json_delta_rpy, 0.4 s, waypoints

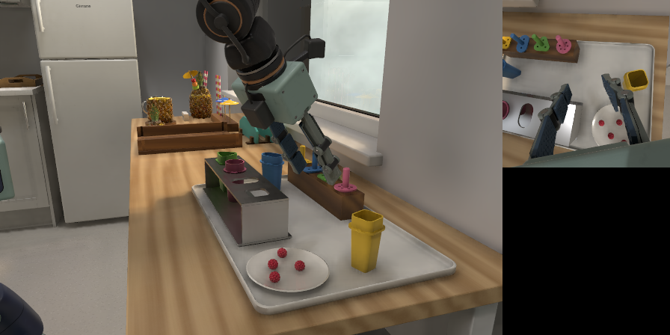R 499 -259 145, 58 5 -81, 6 -100 -1, 59. Camera 64 -686 323, 57 77 -29, 81 -59 -1

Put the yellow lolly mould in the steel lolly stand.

{"arm": {"position": {"x": -4.2, "y": -88.8, "z": -13.8}, "rotation": {"roll": -0.2, "pitch": 0.1, "yaw": -2.0}}}
